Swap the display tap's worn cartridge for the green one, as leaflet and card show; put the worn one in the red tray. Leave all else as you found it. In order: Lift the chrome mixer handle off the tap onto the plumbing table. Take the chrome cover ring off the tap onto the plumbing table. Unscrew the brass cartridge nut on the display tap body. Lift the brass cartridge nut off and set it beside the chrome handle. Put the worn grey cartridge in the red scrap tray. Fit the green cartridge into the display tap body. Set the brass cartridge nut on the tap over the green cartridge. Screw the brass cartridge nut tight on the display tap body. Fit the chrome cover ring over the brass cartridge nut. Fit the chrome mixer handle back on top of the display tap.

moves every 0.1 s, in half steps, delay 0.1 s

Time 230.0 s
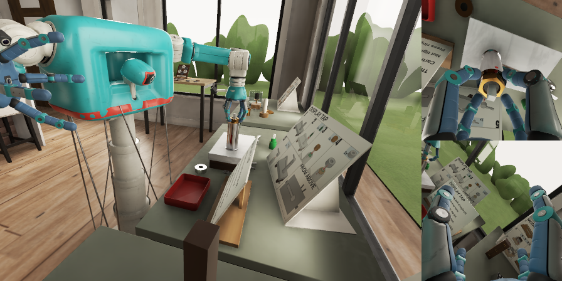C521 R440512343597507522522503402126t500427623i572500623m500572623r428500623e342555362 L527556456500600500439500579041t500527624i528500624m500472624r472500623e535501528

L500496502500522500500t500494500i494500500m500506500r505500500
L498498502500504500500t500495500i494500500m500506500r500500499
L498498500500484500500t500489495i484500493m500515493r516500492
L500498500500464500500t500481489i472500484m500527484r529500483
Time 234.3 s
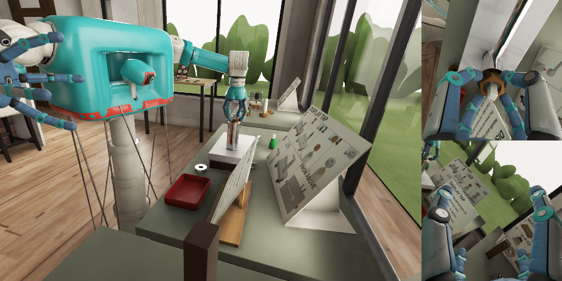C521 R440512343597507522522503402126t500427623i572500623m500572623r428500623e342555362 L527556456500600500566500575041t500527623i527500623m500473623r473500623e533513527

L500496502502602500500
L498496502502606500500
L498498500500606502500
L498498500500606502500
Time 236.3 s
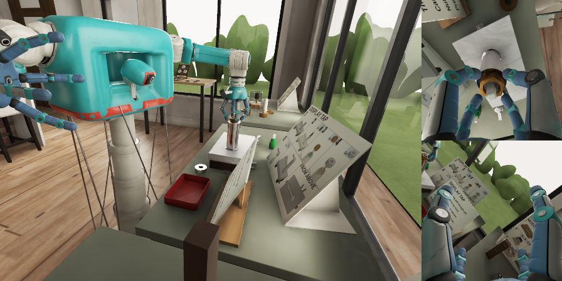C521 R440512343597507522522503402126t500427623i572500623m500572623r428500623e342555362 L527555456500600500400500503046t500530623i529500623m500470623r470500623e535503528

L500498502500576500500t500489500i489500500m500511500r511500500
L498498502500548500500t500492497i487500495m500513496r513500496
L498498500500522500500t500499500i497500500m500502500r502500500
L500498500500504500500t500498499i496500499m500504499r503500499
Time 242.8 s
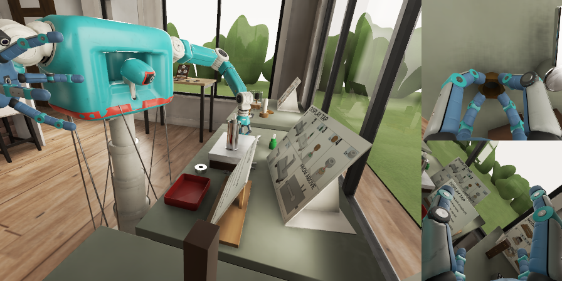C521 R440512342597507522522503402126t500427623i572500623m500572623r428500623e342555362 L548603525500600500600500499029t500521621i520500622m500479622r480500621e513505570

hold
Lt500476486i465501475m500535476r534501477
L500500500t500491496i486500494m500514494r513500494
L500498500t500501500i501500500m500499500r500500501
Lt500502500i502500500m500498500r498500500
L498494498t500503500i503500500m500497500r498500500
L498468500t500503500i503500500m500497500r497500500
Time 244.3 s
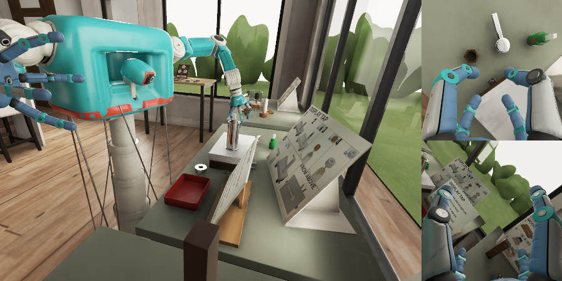C521 R440512343597507522522503402126t500427623i572500623m500572623r428500623e342555362 L544570511532595497594468492050t500532623i532500623m500468623r469500623e509486575

L477410423493514493500m500511500
L474422413494514501500t500497499i495500499m500506498r505500498
L470434404495512505500t500491496i486500495m500515494r515500494e555534451
L469450396495512507500t500499500i499500500m500502500r502500500
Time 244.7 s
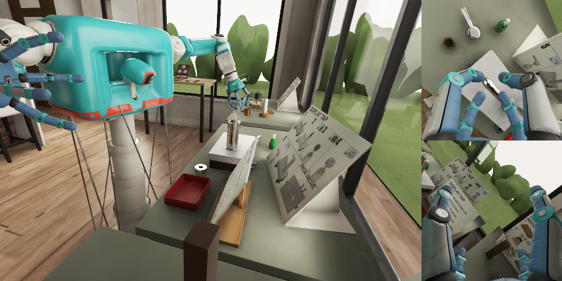C521 R440512343597507522522503402126t500427623i572500623m500572623r428500623e342555362 L539551494539591489590460485031t500522623i523500623m500477623r478500623e513486570

L466466390499512504500t500492497i489500496m500511496r511500496
L463480386502510500500t500488495i484500492m500516492r516500492
L464494390505508495500t500500501i499500500m500501500r501500500
L469514412507504493500t500506503i507500504m500491504r491500504e538542374
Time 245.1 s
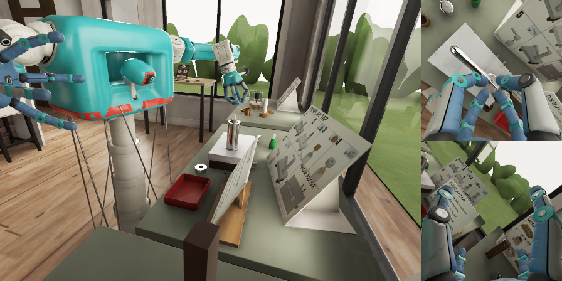C521 R440512343597507522522503402126t500427623i572500623m500572623r428500623e342555362 L531543470535592485590462478013t500515620i513500619m500488619r488500619e529498549

L478530439507502493500r487500506e520532412
L489534471t500505502
L495532495t500497501i499500502m500501502r501500502
L498524502i497500501m500503501r503500501
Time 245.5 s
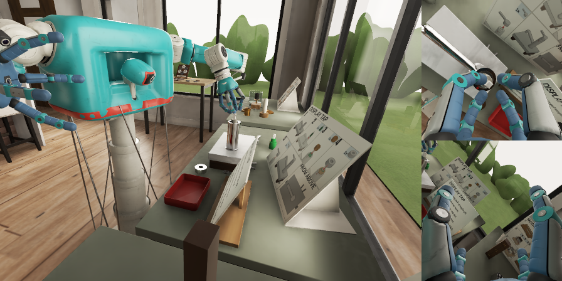C521 R440512342597507522522503402126t500427623i572500623m500572623r428500623e342555362 L527548456539591489588459474026t500520623i519500622m500481622r481500622e534506528

L498516500500502500500t500495500i496500500m500504500r504500500
Lt500495500i494500500m500506500r505500500
Lt500495500i494500500m500506500r505500500
L500498502t500495500r505500500
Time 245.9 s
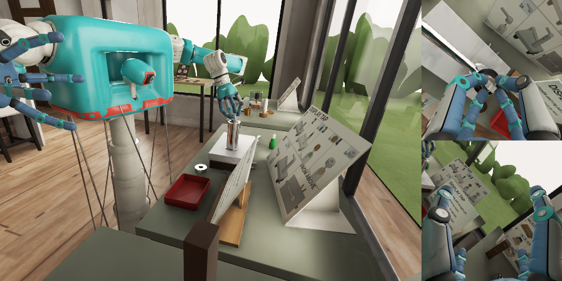C521 R440512342597507522522503402126t500427623i572500623m500572623r428500623e342555362 L527553456539591488587459473018t500515623i516500623m500484623r484500623e534508529

Lt500495500i494500500m500506500r506500500
Lt500495500i494500500m500506500r506500500
Lt500500499i496500500m500501500r506500500
Lt500498499i497500498m500504498r502500499
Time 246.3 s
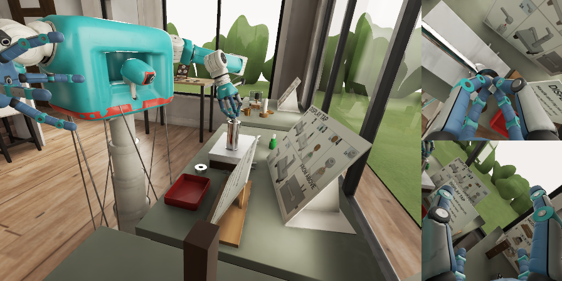C521 R440512343597507522522503402126t500427623i572500623m500572623r428500623e342555362 L527553456539591488587459473009t500511624i511500624m500489625r490500624e534508529

Lt500490494i486500491m500515491r512500492
Lt500482490i476500484m500524484r522500484
Lt500478486i471500478m500530478r528500478
Lr527500480
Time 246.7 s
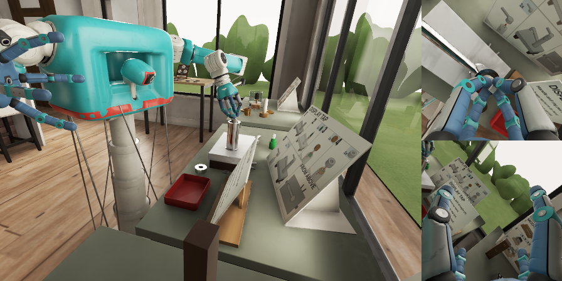C521 R440512343597507522522503402126t500427623i572500623m500572623r428500623e342555362 L527553456539591488587460473006t500510623i509500623m500490623r491500623e534508529

hold
L500492500t500480487
L500484500
L500474500
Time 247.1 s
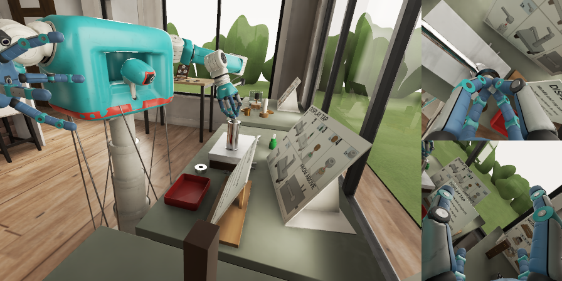C521 R440512343597507522522503402126t500427623i572500623m500572623r428500623e342555362 L526553456538592488588460473005t500509623i509500623m500490623r492500623e534508529

L500462500
L500450500
L502442500e508448499
L492446485500504500500e509444482
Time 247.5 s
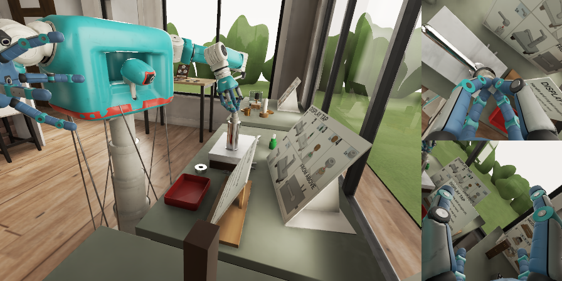C521 R440512343597507522522503402126t500427623i572500623m500572623r428500623e342555362 L526545456539592488587460473005t500509623i509500623m500490623r492500623e535504528

L474460462502512502500e508460452
L458486438505522503500e506474424
L444514420507532505500e503494406
L439538413507540507500e497520405
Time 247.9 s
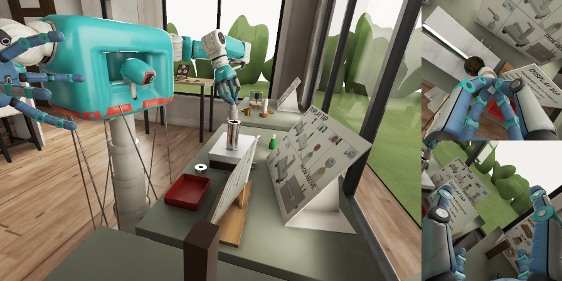C521 R440512343597507522522503402126t500427623i572500623m500572623r428500623e342555363 L521537448536592486585461464004t500509623i509500623m500491623r492500623e536495519

L440550415505544507500e490534414
L442558418505548507500
L443564422505550505500
L443568424503550506500
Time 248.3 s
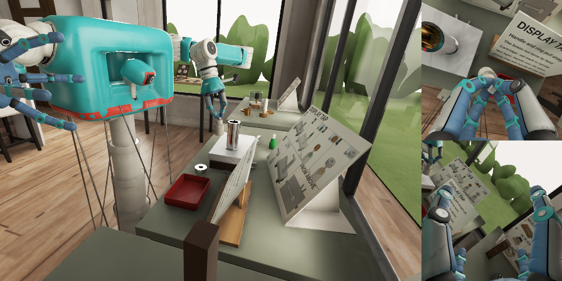C521 R440512343597507522522503402126t500427623i572500623m500572623r428500623e342555362 L508548429526595481570468436004t500509623i509500623m500491623r492500623e535501499

L445570426501548504500
L445570426498546502500
L445568426498542502500
L453566435498534502500
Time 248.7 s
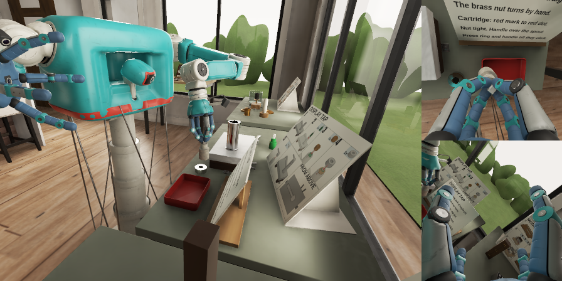C521 R440512343597507522522503402126t500427623i572500623m500572623r428500623e342555362 L496564412515596475543471415004t500509623i509500623m500491623r492500623e529510485

L463564449496526503500
L477560469498516500500
L490560489
L498550498
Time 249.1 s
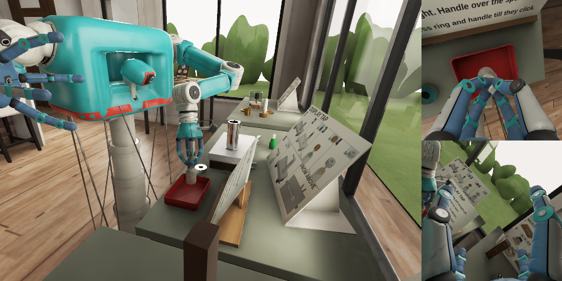C521 R440512343597507522522503402126t500427623i572500623m500572623r428500623e342555362 L487579400508596472525471408004t500509623i509500623m500491623r492500623e521518476

L498534502498500500500
L500516502
hold
Lm500528480
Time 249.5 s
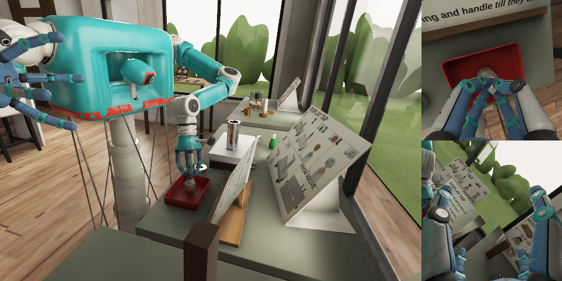C521 R440512343597507522522503402126t500427623i572500623m500572623r428500623e342555362 L487587399508595471525470408004t500509623i509500623m500491623r492500623e520523476

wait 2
L499500504t500490494i484500491m500515491r515500491
L500498502t500501500i499500500m500501500r501500500
L500498502500498500500t500502500i501500500m500499500r499500500
Lt500502500i503500500m500497500r497500500
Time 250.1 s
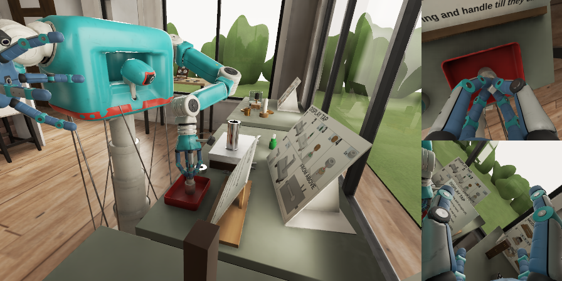C521 R440512343597507522522503402126t500427623i572500623m500572623r428500623e342555362 L487587400508595471525470408006t500510623i510500624m500490623r491500623e520523476

L498498502t500503499i503500499m500497499r497500499
L500494502t500507499i508500499m500492499r492500499
L500486502t500512500i512500500m500488500r487500500
L500478500
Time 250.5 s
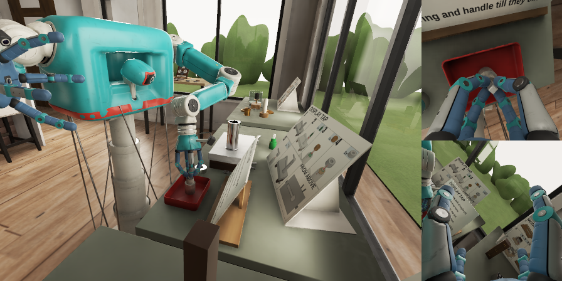C521 R440512343597507522522503402126t500427623i572500623m500572623r428500623e342555362 L487587400508595471526470408014t500514623i513500623m500487623r487500622e520523476

L500470500
L503460504i504500500m500496500
L515448518500496500500t500504500i505500500m500495500r495500500
L534438535498494500500
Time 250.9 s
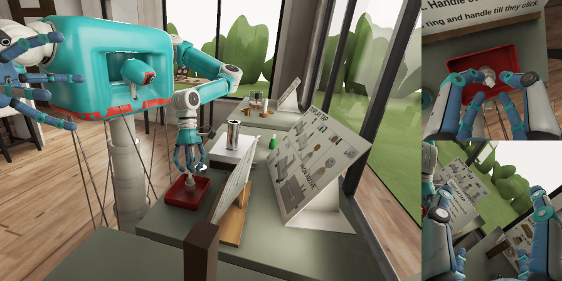C521 R440512342597507522522503402126t500427623i572500623m500572623r428500623e342555362 L488581400508595471526470408034t500524623i523500623m500477623r476500623e521520476

L553436554498492500500e544456560
L566436568498488498500
L571436574495486497500
L571438576495486495500
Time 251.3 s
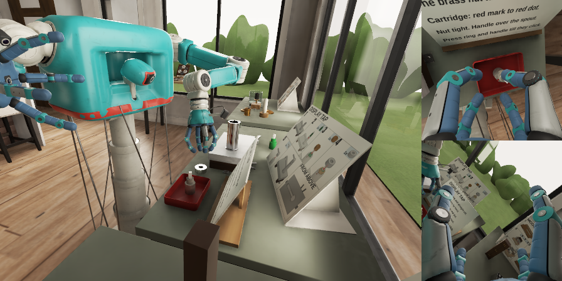C521 R440512342597507522522503402126t500427623i572500623m500572623r428500623e342555362 L499568411511595470532468411041t500527623i527500623m500473623r473500623e530511489

L573442575497484494500
L573446575497482492500
L575452577498480490500
L578458581500480490500
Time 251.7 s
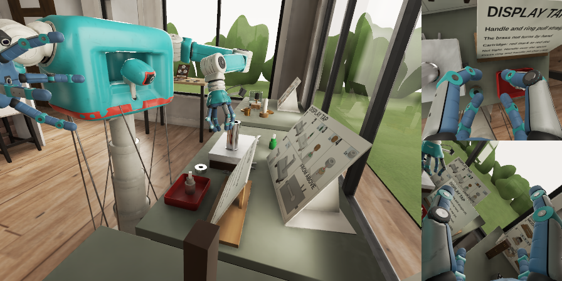C521 R440512342597507522522503402126t500427623i572500623m500572623r428500623e342555362 L517554430521593468542463417041t500527623i527500623m500473623r472500623e536500515

L580468582501480492500e495462592
L580480582501480494500e488466591
L582494584503480495500e483472584
L580508584506480499500e482482576
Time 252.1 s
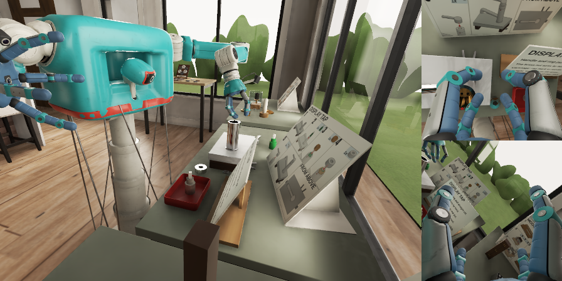C521 R440512343597507522522503402126t500427623i572500623m500572623r428500623e342555362 L533548446530591472551460423041t500527623i527500623m500473623r472500623e535494531

L582518584507480505500
L582526582507482507500
L580534580510482511500
L578540579511482516500
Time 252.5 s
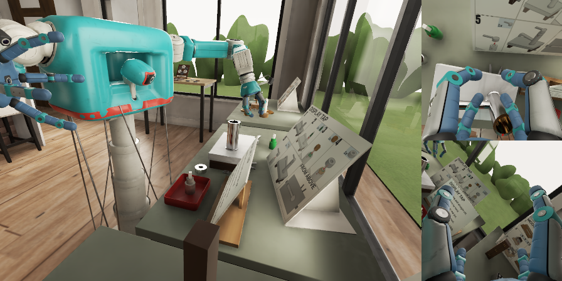C521 R440512343597507522522503402126t500427623i572500623m500572623r428500623e342555362 L552552465531593481562465430041t500527623i527500623m500473623r472500623e530491546

L578544579511484520500
L578546579511486520500
L578546579510486523500
L575546575510486525500
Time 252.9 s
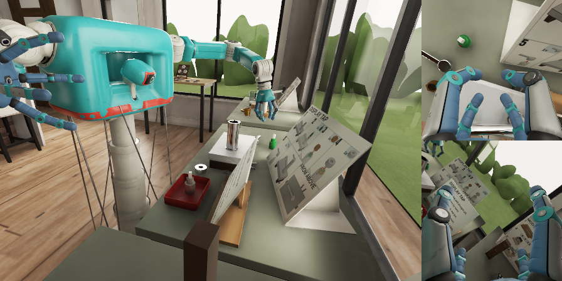C521 R440512343597507522522503402126t500427623i572500623m500572623r428500623e342555362 L569562482518598492575481436041t500527623i527500623m500473623r472500623e528493550

L568550568510490523500
L556552556507492519500
L534542535
L512528514
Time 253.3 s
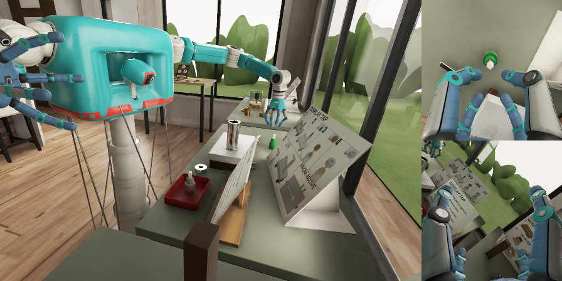C521 R440512343597507522522503402126t500427623i572500623m500572623r428500623e342555362 L584574497501600499582499442041t500527623i527500623m500473623r472500623e531501543

L503512504
hold
L500498500
hold
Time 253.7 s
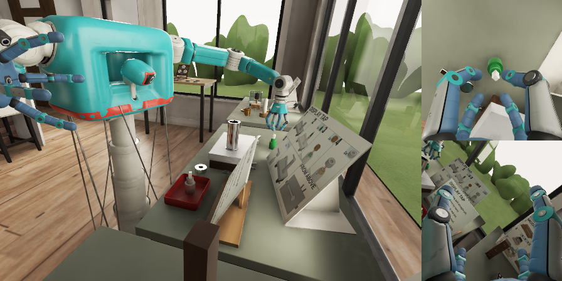C521 R440512343597507522522503402126t500427623i572500623m500572623r428500623e342555362 L585578499500600500582500443041t500527623i527500623m500473623r472500623e531503542

L498500500t500495500i495500500m500504500r504500500
L495518493502496502500i494500500m500505500
L492538485502494502500t500495500m500505500r504500500
L492544489t500495500i494500500m500505500r504500500
L498538498t500495500i494500500m500505500r504500500
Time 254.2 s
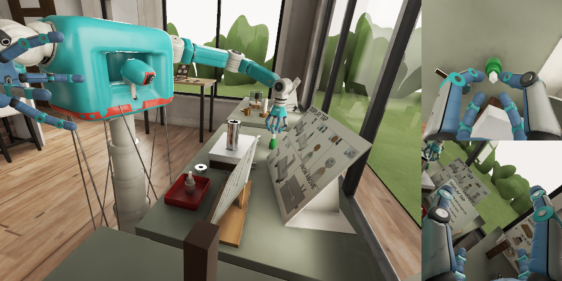C521 R440512343597507522522503402126t500427623i572500623m500572623r428500623e342555362 L585583497500600501583501445033t500523623i523500623m500476623r476500623e532506540

L498520502t500495500i494500500m500505500r504500500
L498506500t500495500i494500500m500506500r505500500
Lt500495500i494500500m500506500r505500500
Lt500495500i494500500m500506500r505500500
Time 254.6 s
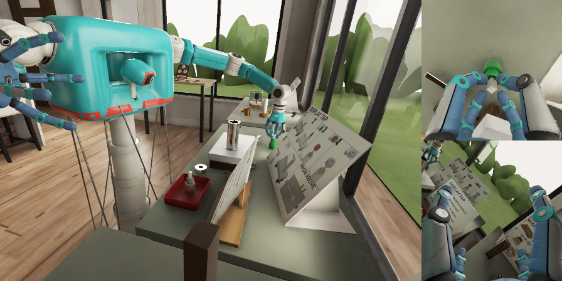C521 R440512343597507522522503402126t500427623i572500623m500572623r428500623e342555362 L584589497500600501583501445022t500517623i517500624m500482623r480500623e531509538

Lt500495500i494500500m500506500r505500500
Lt500495500i493500499m500506500r505500500
Lt500495500i493500499m500506500r505500500
Lt500494500i493500499m500506499r505500500
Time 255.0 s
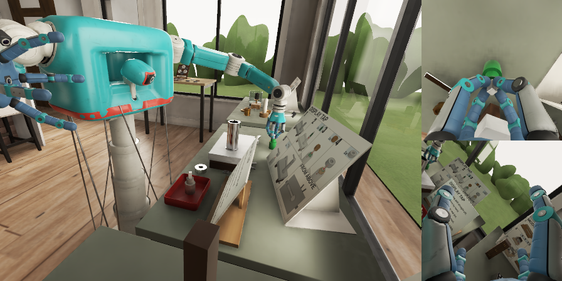C521 R440512343597507522522503402126t500427623i572500623m500572623r428500623e342555362 L584589497500600501583501445010t500511623i511500624m500488624r485500623e531509538

Lt500500499i499500499m500502499r505500500
Lt500496498i494500497m500507497r504500498
Lt500489493i485500490m500516490r513500492
Lt500483490i477500485m500523485r520500487
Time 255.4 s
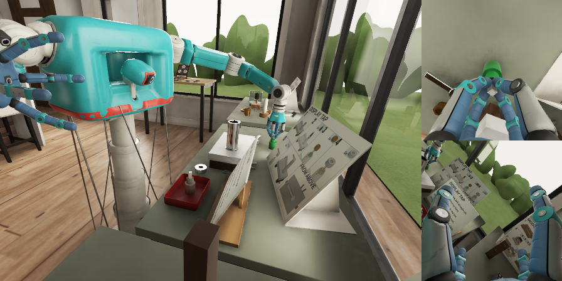C521 R440512343597507522522503402126t500427623i572500623m500572623r428500623e342555362 L584589497500600501583501445007t500510624i509500624m500489624r488500624e531509538

L500496500t500486492i481500488m500520488r516500490
L500488500m500519489
L498476498500500498500
L484456490498498490500t500487493
